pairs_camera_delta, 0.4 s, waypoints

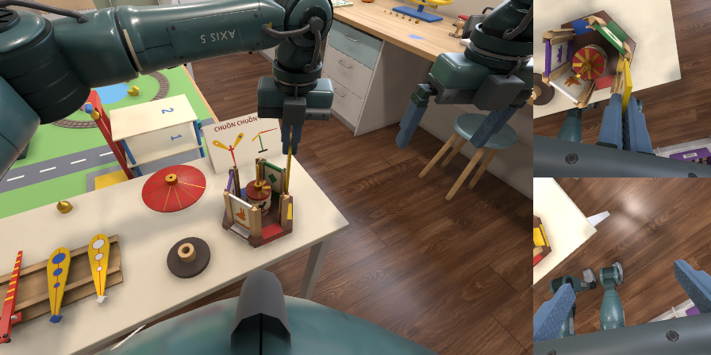R 272 -60 395, -1 68 73, 100 -1 2, 110. L 43 -57 466, 0 69 72, 100 5 -5, 4. Base. Camera 1260, 0 -68 -73

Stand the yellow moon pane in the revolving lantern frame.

R: position x=+0 y=+0 z=+0 | L: position x=-1 y=+41 z=+42 rotation rx=+0.5 ry=+0.3 rz=+0.4 grip=-4 | base forward=+0 left=+0 turn_left=+0.0
